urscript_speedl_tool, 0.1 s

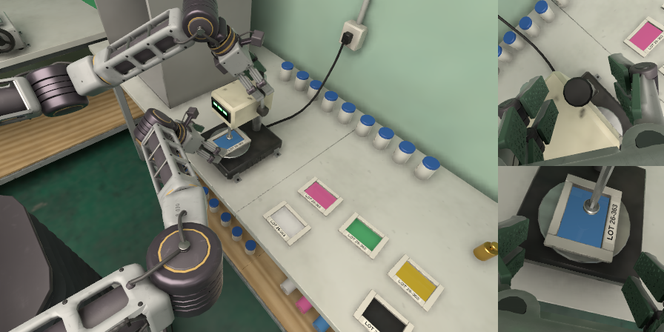R -87 680 610, 52 73 45, 64 2 -76, 109. L 51 459 637, 58 79 19, 22 8 -97, 70. Camera 778, 4 79 61, 100 -5 0

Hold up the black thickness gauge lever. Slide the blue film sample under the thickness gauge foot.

speedl(in_tool([-0.069, 0.000, -0.177, 0.00, 0.00, 0.00]), a=5) # right
rq_move(4) # right
speedl(in_tool([-0.001, 0.004, -0.194, 0.00, 0.00, 0.00]), a=5) # left
rq_move(61) # left
